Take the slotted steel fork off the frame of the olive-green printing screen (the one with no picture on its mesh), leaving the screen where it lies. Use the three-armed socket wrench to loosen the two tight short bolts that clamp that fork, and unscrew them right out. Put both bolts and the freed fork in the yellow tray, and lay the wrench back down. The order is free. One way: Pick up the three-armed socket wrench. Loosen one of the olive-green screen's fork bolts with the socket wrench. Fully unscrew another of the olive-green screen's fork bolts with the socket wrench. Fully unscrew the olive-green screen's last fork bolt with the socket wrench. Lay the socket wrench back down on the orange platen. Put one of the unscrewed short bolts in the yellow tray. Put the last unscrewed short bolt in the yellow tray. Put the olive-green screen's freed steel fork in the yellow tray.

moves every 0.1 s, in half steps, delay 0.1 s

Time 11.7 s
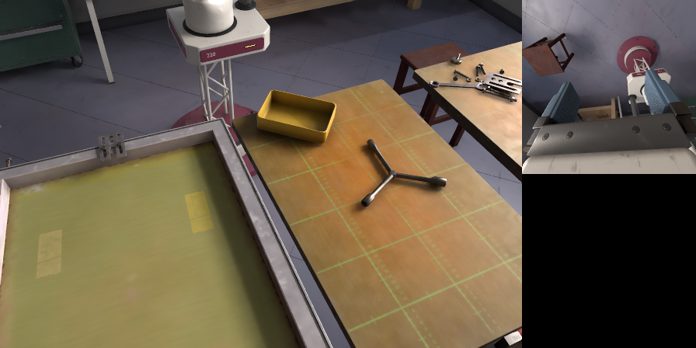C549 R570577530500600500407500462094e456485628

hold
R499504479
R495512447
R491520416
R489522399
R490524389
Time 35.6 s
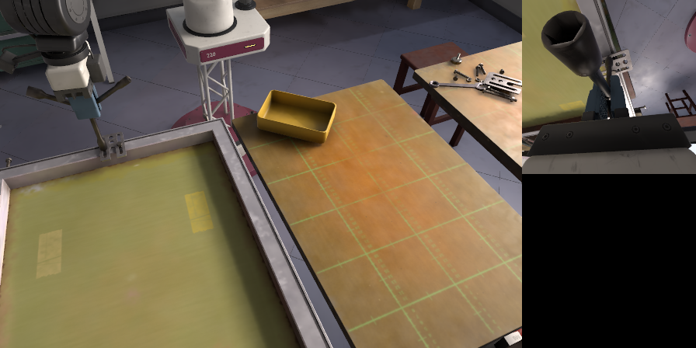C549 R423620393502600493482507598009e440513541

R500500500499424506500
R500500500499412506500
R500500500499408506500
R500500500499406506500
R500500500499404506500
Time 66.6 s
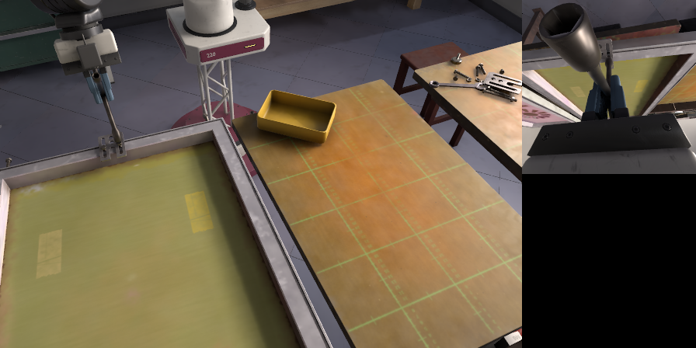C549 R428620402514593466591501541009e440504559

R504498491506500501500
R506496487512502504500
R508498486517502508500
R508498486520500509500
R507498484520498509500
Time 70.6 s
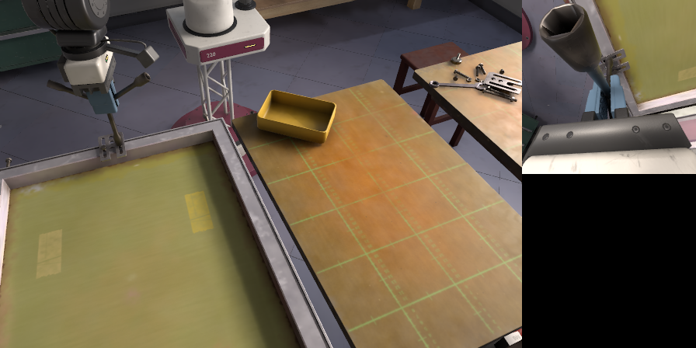C549 R431619396503600493519493402009e443512544

R500498500497406507500
R500498500499414506500
R500498500499428506500
R500494500499458503500
R501484502500492500500
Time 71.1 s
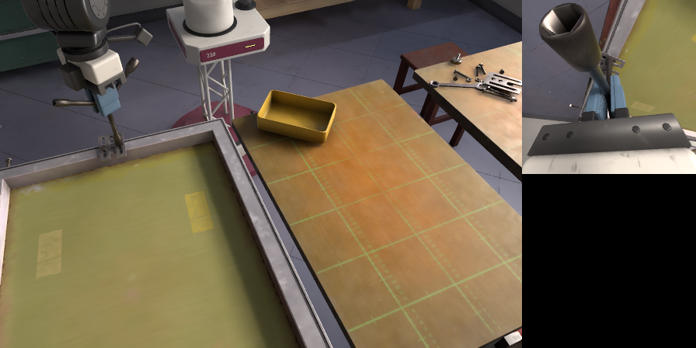C549 R431619396502600494581495442009e443512544

R501484502502520499500
R500490500501536497500
R500498500501556497500
R500500500501576494500
R500500500501588494500
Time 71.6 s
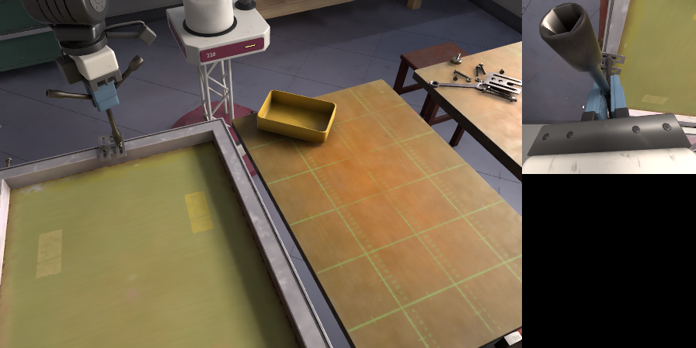C549 R431617396502600494559494419009e443511545

R500498500503594493500
R500498500503596493500
R500500500501596494500
R500500500501596494500
R500498500501594494500
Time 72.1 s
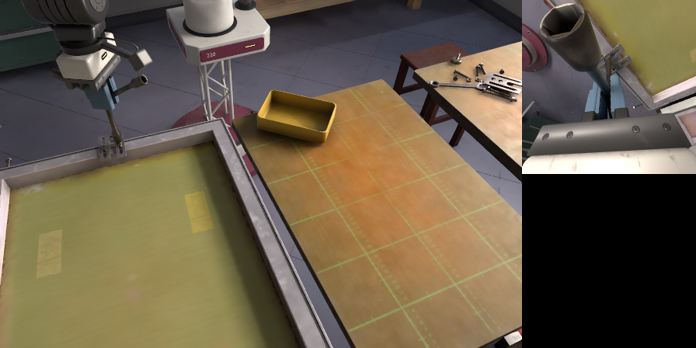C549 R431617396503600493475494403009e443511545

R500498500500594493500
R500500500500594493500
R500500500503592493500
R500500500503592493500
R500498500501594494500
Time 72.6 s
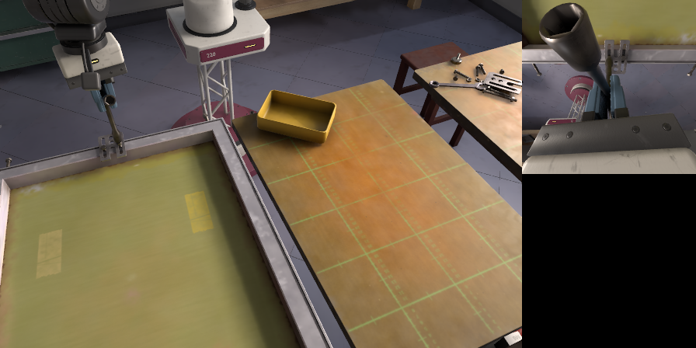C549 R431617396502600493409499458009e443511545

R500498500501594494500
R500500500501592494500
R500500500500592493500
R500500500500594493500
R500498500503594493500
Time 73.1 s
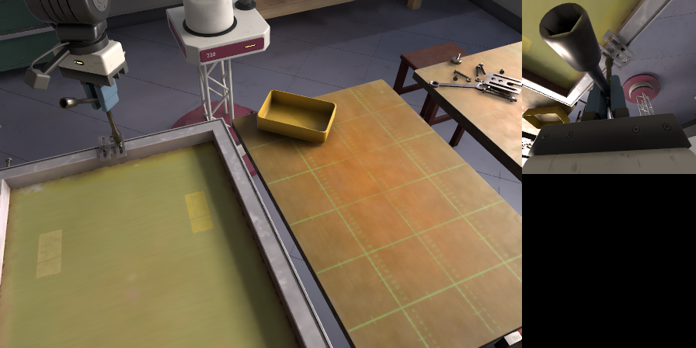C549 R431617396501600492409505542009e443511545

R500498500503592493500
R500498500501592494500
R500500500501594494500
R496500500502598487500
R489500502502604477500
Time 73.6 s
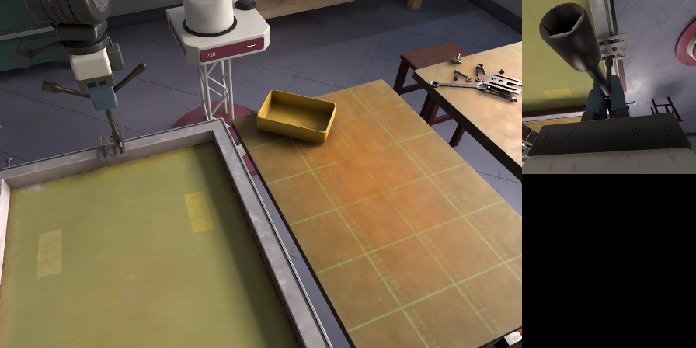C549 R431617396501600493475507597009e443511545

R486500508499608472500
R487502513497610472500
R490502518491604475500e490474534
R495504519488594477500
R498504520486580481500
